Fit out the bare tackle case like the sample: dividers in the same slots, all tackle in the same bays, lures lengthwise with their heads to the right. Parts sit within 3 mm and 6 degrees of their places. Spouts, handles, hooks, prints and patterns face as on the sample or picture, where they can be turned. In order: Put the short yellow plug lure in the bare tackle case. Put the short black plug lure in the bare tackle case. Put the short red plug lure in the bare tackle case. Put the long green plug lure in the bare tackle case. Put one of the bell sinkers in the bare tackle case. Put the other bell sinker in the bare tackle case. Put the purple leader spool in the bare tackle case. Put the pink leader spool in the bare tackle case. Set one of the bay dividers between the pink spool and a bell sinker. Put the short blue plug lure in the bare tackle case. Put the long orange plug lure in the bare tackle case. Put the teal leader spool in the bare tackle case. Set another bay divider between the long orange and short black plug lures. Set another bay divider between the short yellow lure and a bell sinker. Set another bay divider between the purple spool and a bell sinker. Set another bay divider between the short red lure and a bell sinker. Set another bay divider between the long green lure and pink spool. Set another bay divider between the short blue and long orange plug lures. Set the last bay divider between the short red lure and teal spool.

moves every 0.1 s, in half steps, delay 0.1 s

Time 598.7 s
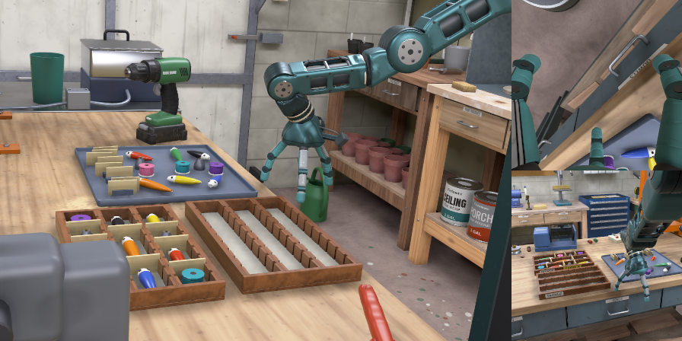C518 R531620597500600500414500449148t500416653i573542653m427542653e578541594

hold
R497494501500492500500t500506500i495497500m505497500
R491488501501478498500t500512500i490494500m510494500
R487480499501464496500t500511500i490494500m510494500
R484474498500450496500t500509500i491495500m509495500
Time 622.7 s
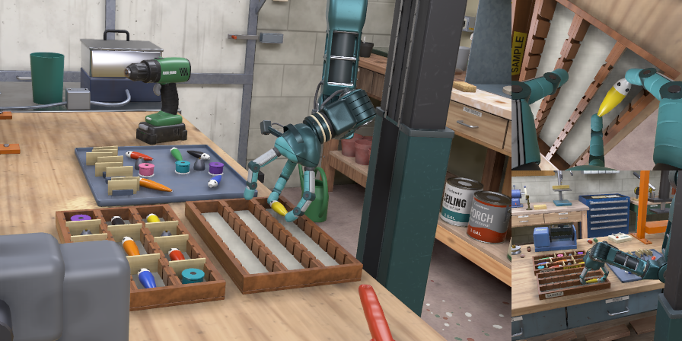C518 R515614546462591486585541533083t500451652i543525652m457525653e551585625

R500510500t500494500i498499500m502499500
Ri499499500m501499500
Ri499500500m500500499
Ri501500500
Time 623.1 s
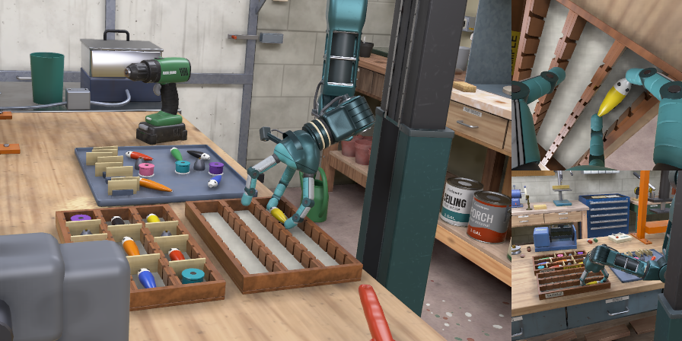C518 R515617546462591485585541533087t500446652i544525653m456525653e551585625

Rm500500499
Ri501501500m499501500
Ri501501500
Ri502501500m498501500
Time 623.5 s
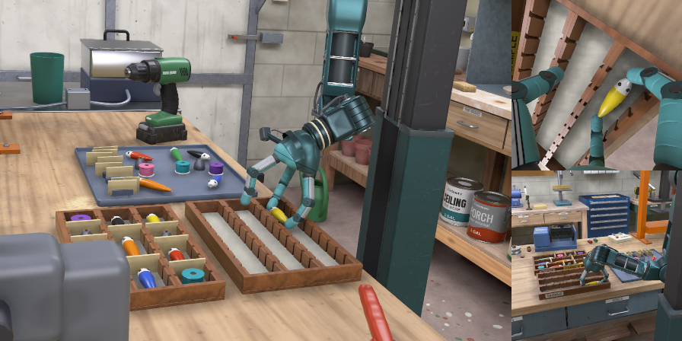C518 R515617546462591485585541533089t500445652i545526653m455526652e551585625

Ri502501500m498501500
Ri502501500m498501500
Rm498501500
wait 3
R500494497513500506500
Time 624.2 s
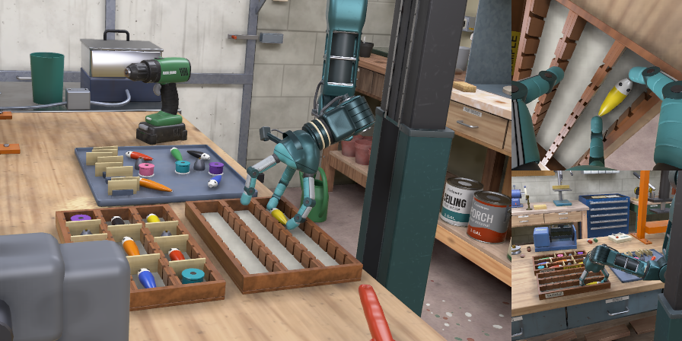C518 R515617546462591485585541533093t500445652i547527653m452528652e551585625

R499488492527500508500
R502486491530500511500
R500490497527500511500
R497494508518500506500
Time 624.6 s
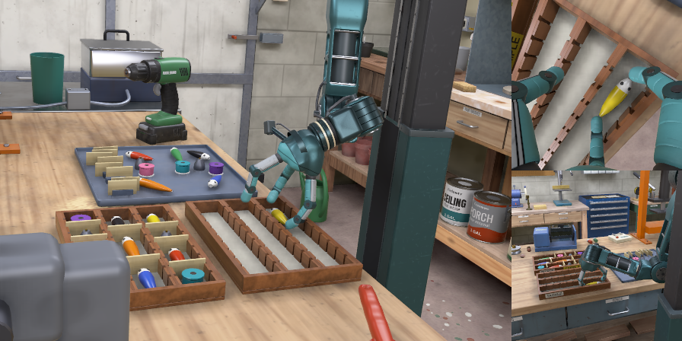C518 R515614546456590502582540541093t500445652i547527653m452528652e552584617

R494496518509500502500
R491498521
R492500519
hold
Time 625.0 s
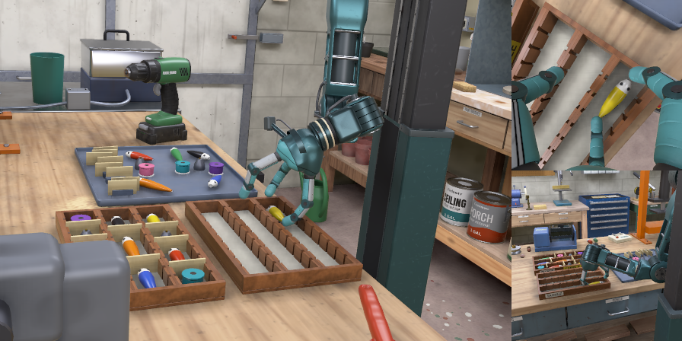C518 R513614549454589507581539543094t500445652i547527653m452528652e552584617

R498500503
hold
hold
hold
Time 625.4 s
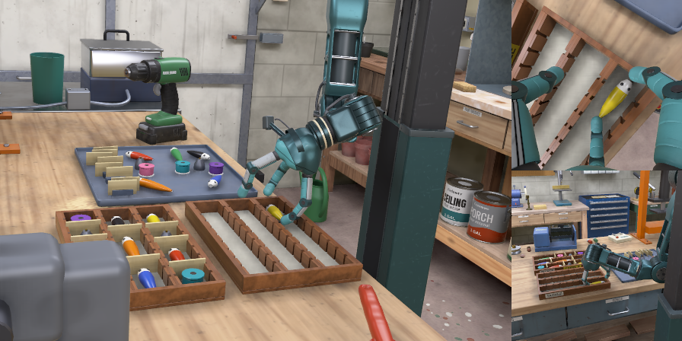C518 R513614550454589507581539543094t500445652i547527653m452528652e552584618

R502478501
R500456503
R495452509497504500500
R487460523493510499500t500498500i503502500m498501500
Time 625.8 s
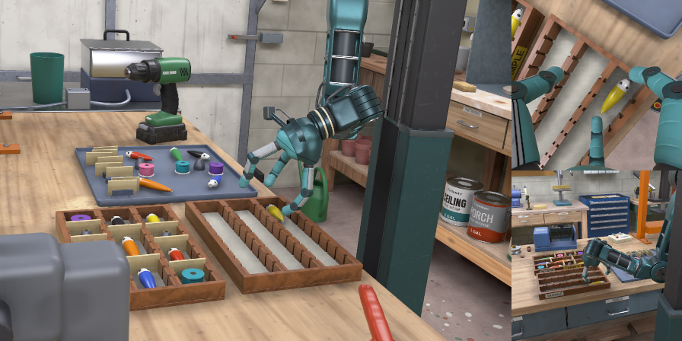C518 R513607551454589507582539543094t500445652i547527653m452528652e552584617

R473472553484524498500
R458484582474536495500t500498500i502501500
R448494601468544492500
R443498613466550491500
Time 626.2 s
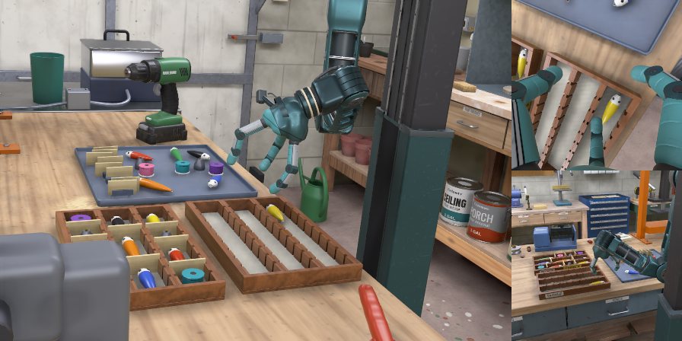C518 R506602564458591502589541519098t500443652i550529653m451528652e551585624

R443500618467554490500
R441500617466554488500
R441500614469554488500
R445500612472554488500
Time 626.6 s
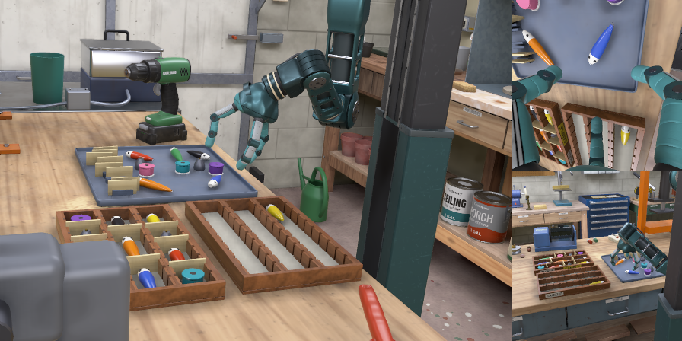C518 R493602589466594493591531472098t500443652i550529653m451529652e555585640

R446500607473552486500
R444500606474550485500
R443502608475552483500
R442504609476552481500
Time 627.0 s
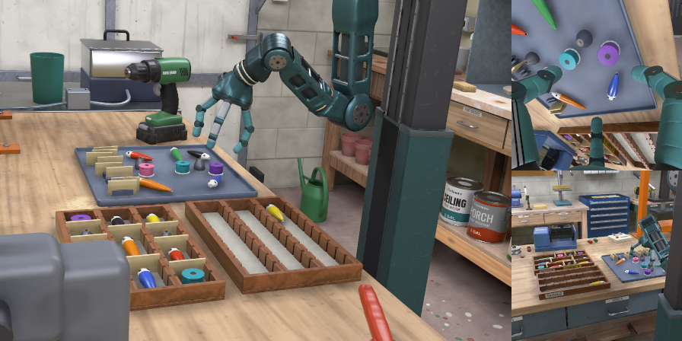C518 R482602613473595484575511435098t500443652i550529653m451529652e561584638

R443508608479550481500
R448514601481548479500
R459522580485538483500
R472530552492524491500
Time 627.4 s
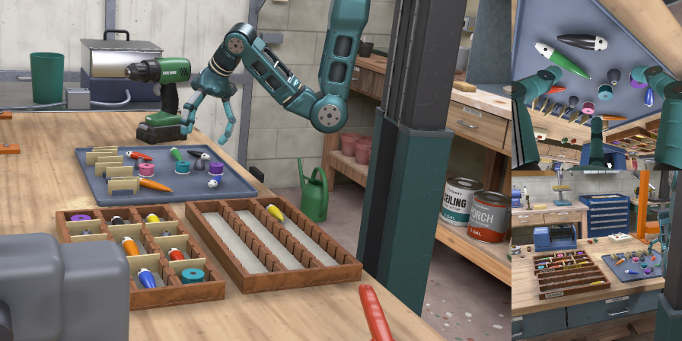C518 R471605635480595477546488412098t500443652i550529653m451529652e547585631

R487526526497512495500
R495510509
hold
hold
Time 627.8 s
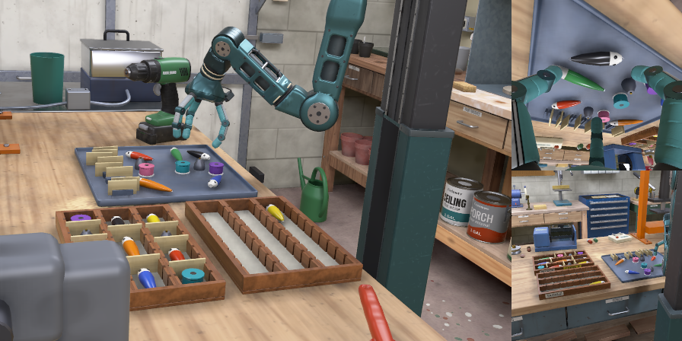C518 R468609640481595475538484409098t500443652i550529653m451529652e542585632

R498504499
R500516497502500501500
R500530497
R500534497
